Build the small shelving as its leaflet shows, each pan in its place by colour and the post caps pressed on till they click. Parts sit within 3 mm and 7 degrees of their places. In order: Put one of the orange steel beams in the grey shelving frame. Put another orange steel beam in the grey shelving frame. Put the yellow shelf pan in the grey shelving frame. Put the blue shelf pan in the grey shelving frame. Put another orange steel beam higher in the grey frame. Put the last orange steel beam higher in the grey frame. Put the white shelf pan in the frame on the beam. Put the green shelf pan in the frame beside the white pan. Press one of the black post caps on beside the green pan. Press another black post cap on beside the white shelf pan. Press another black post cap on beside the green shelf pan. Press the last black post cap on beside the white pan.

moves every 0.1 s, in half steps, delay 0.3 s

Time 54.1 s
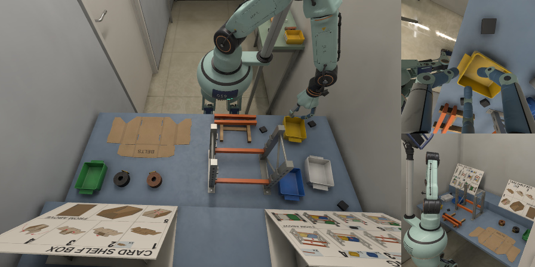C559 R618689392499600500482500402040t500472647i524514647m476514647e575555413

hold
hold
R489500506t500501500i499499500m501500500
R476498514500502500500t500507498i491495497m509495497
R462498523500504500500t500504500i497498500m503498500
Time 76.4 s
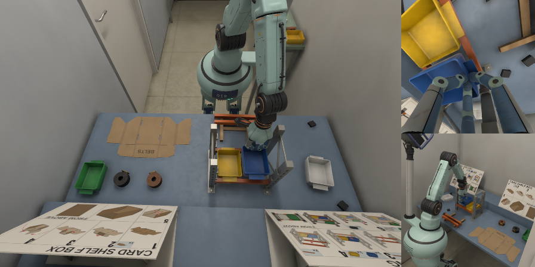C559 R553675339500599489585505552000t500493646i508505645m494502646e539550403

R500526500
R500518500
R500514500
R500508500
Ri473484478
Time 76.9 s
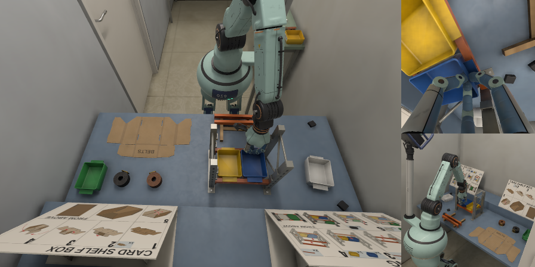C559 R553683339500599489585505552000t500493646i508505645m494502646e540553399

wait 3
R500502500t500512494i485491491m516492490
Rt500501500i499500500m501500500
R500500500t500498500i502501500m498501500
R500500500t500496500i503502500m497502500
R500500500t500490499i509505500m491506499
R500498500t500483499i515508500m486510500
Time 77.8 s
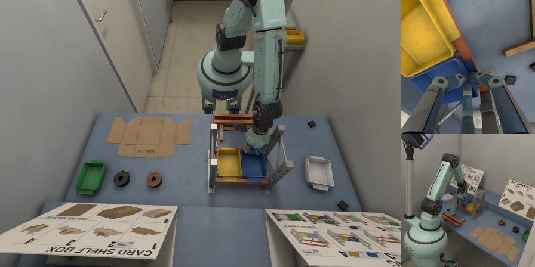C559 R553683339500599489585506552002t500491647i509506646m493502647e540553399

Rt500488500i516509501
Ri514508501m493505501
Ri510506501
Ri501501501
R500498500t500497500m497503500
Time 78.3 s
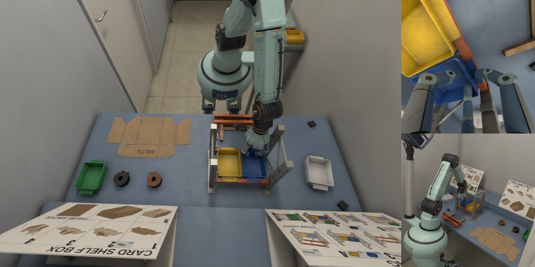C559 R553683339500599489585505552035t500475646i524514646m479511646e540553399

R500492500i496498500
R500482500m497502500
R500468500
R500452500i499499500
R500428500
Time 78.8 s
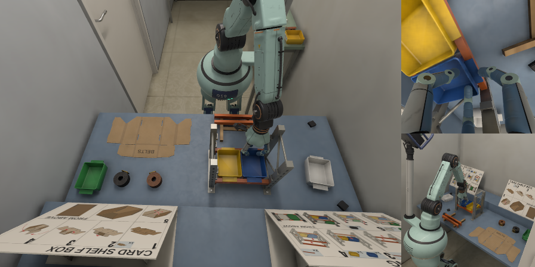C559 R553681339500599489586506552040t500473646i525515646m476514647e540552400

R500406500
R500382497
R500372500
R500372500
R500382500
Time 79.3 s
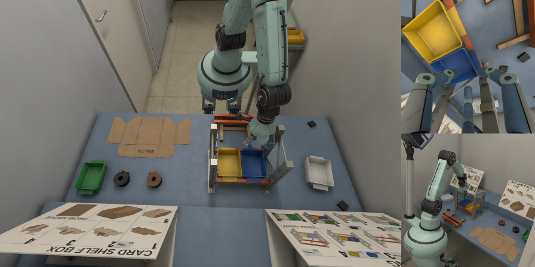C559 R553659339500599488585506552040t500472646i524514646m475514647e537544413

R500410497
R500438497
R502470499
hold
hold
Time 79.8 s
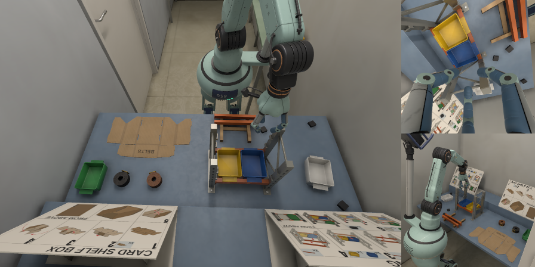C559 R553631339500599488585506552040t500472646i524514646m475514647e535538425

hold
B500498500
B500494500
B500488500
B500482500
R496500501 B500476500
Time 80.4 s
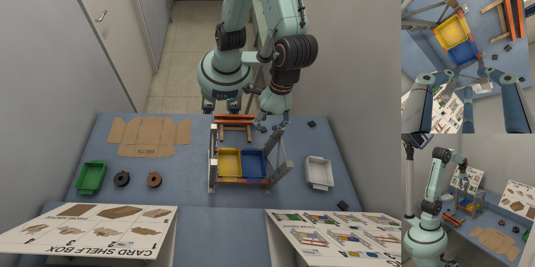C559 R552630339500599489585506552040t500472646i524514646m475514647e534538425

B500472501
B501469501
B501467500
B500466500
B500465501
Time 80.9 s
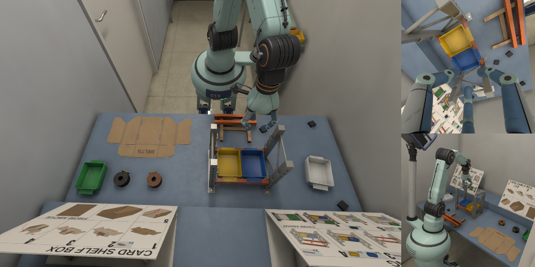C559 R540630340500599489585506552040t500472646i524514646m475514647e521538426

B500466501
B500469500
B500473500
B501477500
B501482500
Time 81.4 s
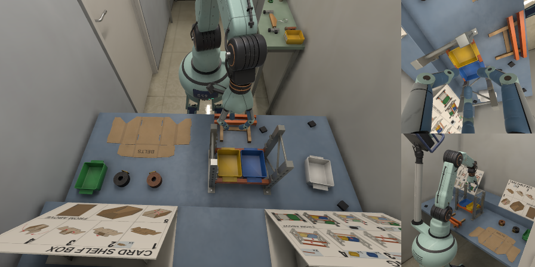C559 R521630341501599489585505552040t500472646i524514646m475514647e502538427

B500488500
B500495500
hold
hold
hold
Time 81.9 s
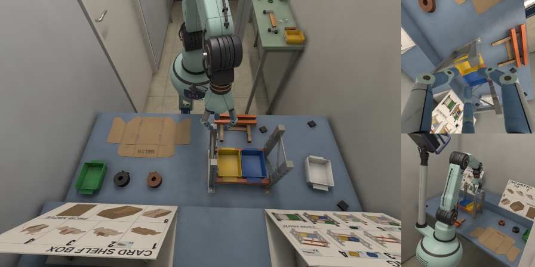C559 R511630341501599489585505552040t500472646i524514646m475514647e494538427

hold
hold
hold
R510502515500510500500
R522506534503522500500
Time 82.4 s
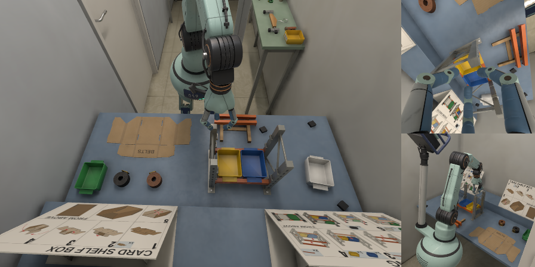C559 R512630341500599489585505552040t500472646i524514646m475514647e494538427

R535516556504536499500
R546532573506548498500
R550550581506554498500
R550570581506554498500
R548586575506552498500
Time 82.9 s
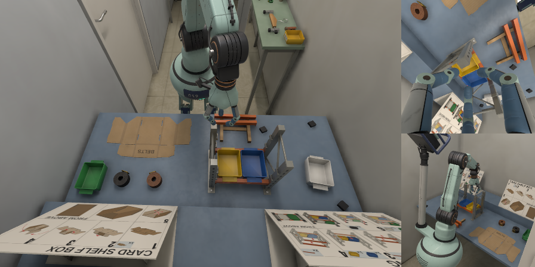C559 R518633350499600491594504533040t500472646i524514646m475514647e494536432

R540594565505546496500
R537600562505542496500
R537600562505540496500
R537600562503540495500
R537600562503542495500
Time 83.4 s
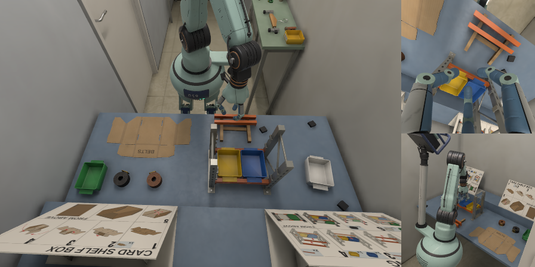C559 R530655370497600496599503486040t500472646i524514646m475514647e499538429

R535592556503538495500
R530584550502534496500
R518564532500522497500
R508544514500510497500
R504524505
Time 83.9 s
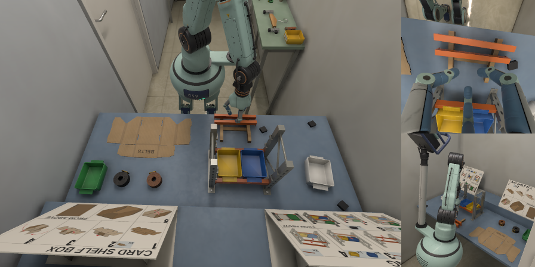C559 R540682386499600500587501451040t500472646i524514646m475514647e512545416

hold
R498500501
hold
hold
hold
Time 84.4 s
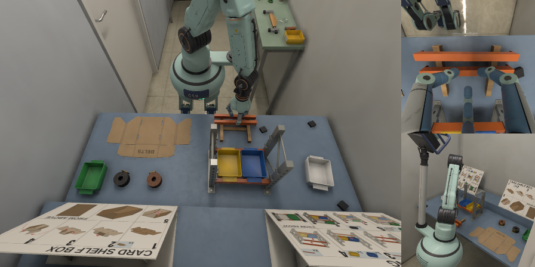C559 R542690390500600500584500445040t500472646i524514646m475514647e515548412

R497510500500498500500
R494522499500496500500
R494532499
R497534500
R500526500
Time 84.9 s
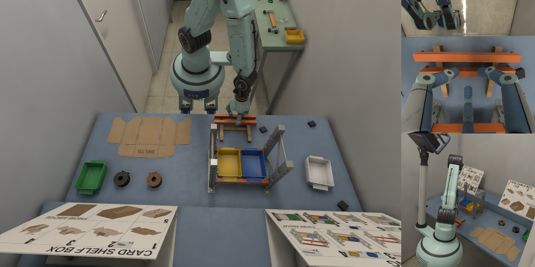C559 R541692390500600500584500446040t500472646i524514646m475514647e516550411

R501518502
hold
R500502500
hold
hold
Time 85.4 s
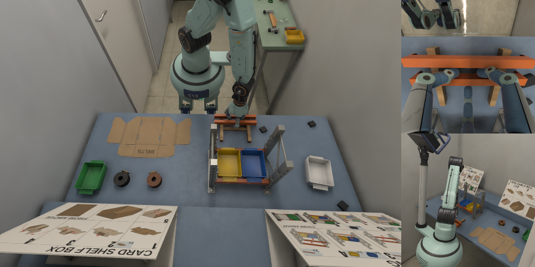C559 R541699390500600500585500447040t500472646i524514646m475514647e519554406

Rm506496501
hold
Rm506496501
Rm507496501
Rm507496500
Rm508496499
Rm509495498
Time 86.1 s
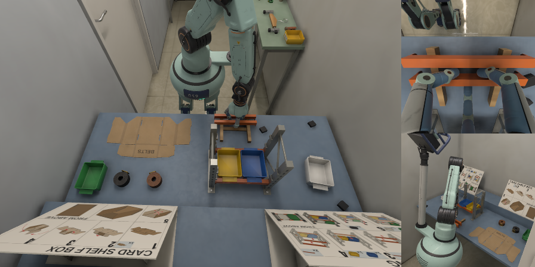C559 R541699389500600500585500447035t500472646i524514646m482510648e519554406

Rm509495498
Rm509495498
Rm511495496
Rm510495496
hold
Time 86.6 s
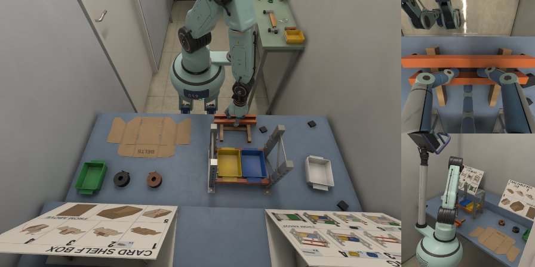C559 R541698389500600500584500446031t500472646i525513647m488507649e519554406

Ri498502500
R500494500m508495496
R500486500
R500470500
R500458500
R500456500
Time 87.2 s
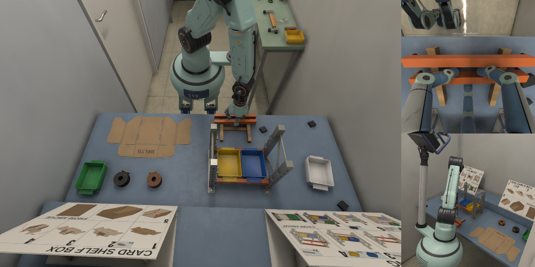C559 R541698389500600500584500446031t500471647i526513647m489506649e519553407

R500462500
R502472499
R502484499
hold
R500498500
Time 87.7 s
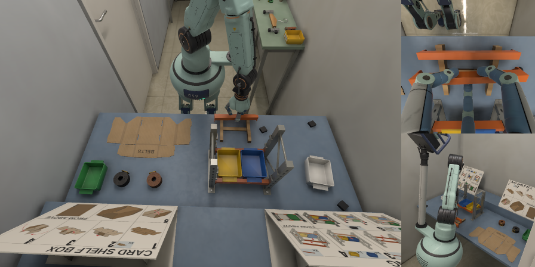C559 R541687390500600500585500447031t500471647i526513647m489506649e513546415

hold
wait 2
R498480488
R498458476
R498432463
R499412452
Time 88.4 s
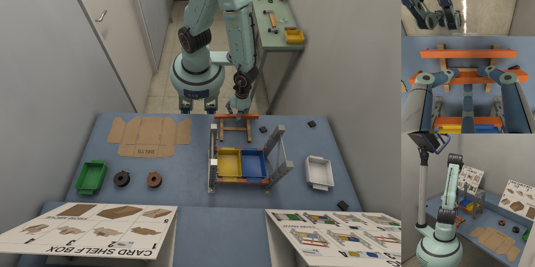C559 R541686389500600500585500447031t500471647i526513647m489506649e512545416

R499400444498502501500
R499394442
R498392440
R498390437499500498500
R498392437
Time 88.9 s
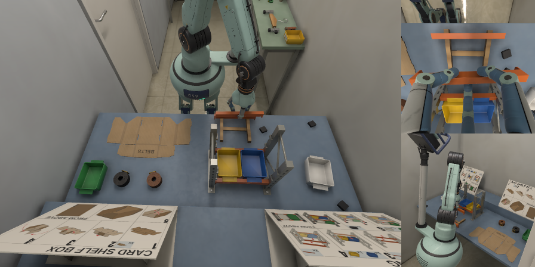C559 R541663377500600499584499446031t500471647i526513647m489506649e502539426

R497396433498502501500
R499408419
R499428403498502501500
R498452386497502500500
R496478380497502500500
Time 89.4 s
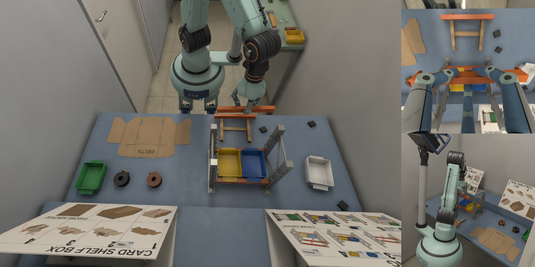C559 R540634360501600498584498445031t500471647i526513647m489506649e499538428

R496494374497502500500
R496502374
R497510382496502501500
R497516394
R499526429
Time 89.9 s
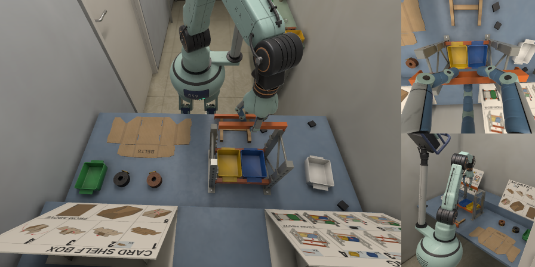C559 R539624328501600498583498444031t500471647i526513647m489506649e506550406

R500532464
R500522487
R500506497
R500502500499502498500
hold
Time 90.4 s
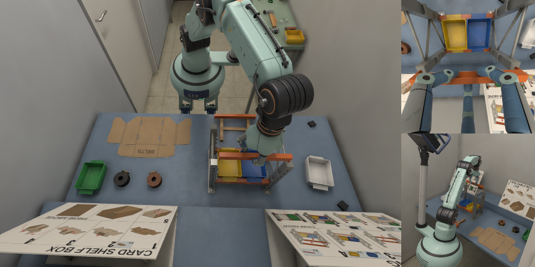C559 R539630309501600497582497443031t500471647i526513647m489506649e510562392

hold
hold
R501502502498500501500
R500508500
R500510500
R500510500
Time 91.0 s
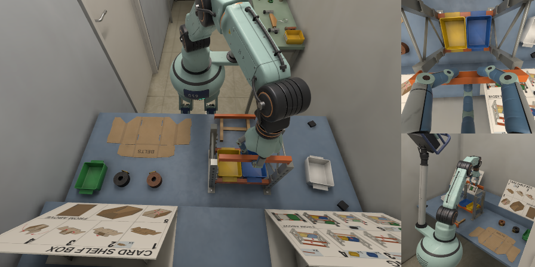C559 R539630308501600496582496443031t500471646i526513647m489506649e509562393

R500510500
R500514500
R500522500
R500528500
R500536500
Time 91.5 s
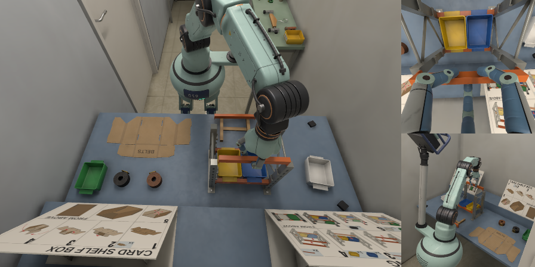C559 R539633308501600495582497443031t500471647i526513647m489506649e510562393

R501542502
R501546502
R500540500
R500526500
R500514500
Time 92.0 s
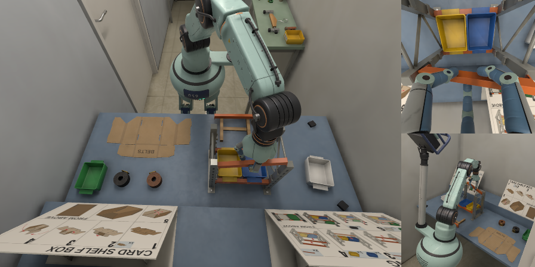C559 R539642309501600495582496443031t500471647i526513647m488505649e510564391

R500506500
hold
hold
hold
hold
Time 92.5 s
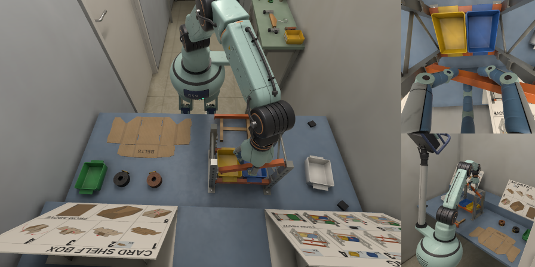C559 R538647308501600495582496443031t500471647i526513647m489506649e510564391

R500502500
R500498500
R497494500
R497490500
R497480500
R498472501
R500460500
R500446500
R499438498
